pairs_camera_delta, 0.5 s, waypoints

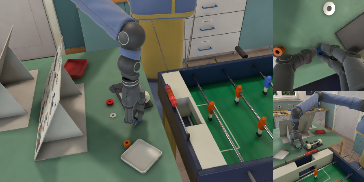R -7 110 1103, 7 77 64, 33 -62 71, 8, tips 0 -14 175, 15 15 177, -15 17 178. Base. Camera 1576, -6 -77 -64

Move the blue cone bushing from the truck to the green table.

position x=+0 y=+2 z=+3 rotation rx=-0.2 ry=-0.1 rz=-0.1 grip=-8 thumb thumb_x=+0 thumb_y=+20 thumb_z=-10 index index_x=+0 index_y=-15 index_z=-6 middle middle_x=+0 middle_y=-19 middle_z=-8 | base forward=+0 left=+0 turn_left=+0.0
